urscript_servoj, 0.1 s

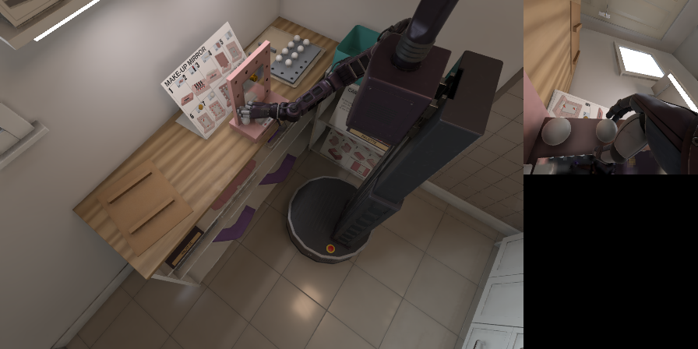R joints 27 24 -73 95 -65 -44 48, 518 24 941, 92 -14 -36, 31 83 47, 46, tips 13 10 104, 20 68 105, 6 69 105, -9 34 53, -18 33 47. Torso joints 779. Base. Camera 74 592 1817, 24 -36 -90, -87 -50 -4
servoj([0.4759, 0.4218, -1.2790, 1.6549, -1.1369, -0.7723, 0.8359])
rq_move(109)
set_thumb([0.013, 0.010, 0.104])
set_index([0.020, 0.068, 0.105])
set_middle([0.006, 0.069, 0.105])
set_ring([-0.009, 0.034, 0.053])
set_little([-0.018, 0.033, 0.047])
set_torso([0.779])
set_base([0.000, 0.000, 0.0000])

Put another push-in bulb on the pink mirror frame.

servoj([0.4687, 0.4356, -1.3031, 1.7076, -1.1200, -0.8126, 0.8042])
rq_move(106)
set_index([0.020, 0.069, 0.105])
set_ring([-0.009, 0.034, 0.055])
set_little([-0.018, 0.034, 0.049])
set_torso([0.780])
